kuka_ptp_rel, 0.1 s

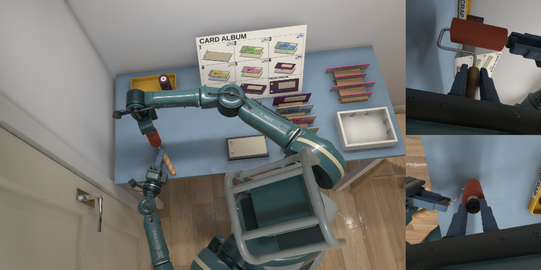R joints 92 0 -86 45 -90 93 165, 585 -9 969, -1 3 -100, 86 -51 -3, 23. L joints 18 27 -33 97 -77 31 18, 508 23 893, 47 -88 -6, -1 -7 100, 21. Torso joints 368. Base. Camera 46 183 2119, 29 -24 -93, -76 -65 -7

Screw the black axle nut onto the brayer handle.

R: PTP_REL {A1 0.04, A2 -0.23, A3 0.12, A4 -0.67, A5 0.25, A6 0.33, A7 -0.28}
R: GRIP(33.4)
L: GRIP(0.4)
